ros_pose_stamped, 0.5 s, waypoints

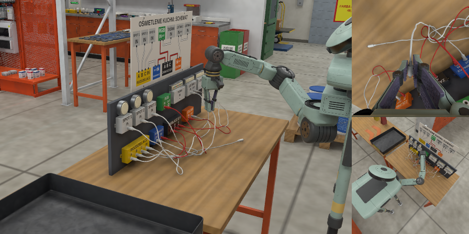R 707 -49 196, 2 -2 -100, 65 76 0, 11. Base. Camera 129 1572 729, 40 -86 -32, -90 -43 3
pose: {position: {x: 0.7067, y: -0.0486, z: 0.1960}, orientation: {x: 0.346, y: 0.938, z: -0.004, w: 0.012}}
gripper: {position: 0.0105}
base: {forward: 0.0000, left: 0.0000, turn_left: 0.000}

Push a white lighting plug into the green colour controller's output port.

pose: {position: {x: 0.8108, y: -0.0055, z: 0.2264}, orientation: {x: 0.007, y: 1.000, z: 0.001, w: 0.018}}
gripper: {position: 0.0000}
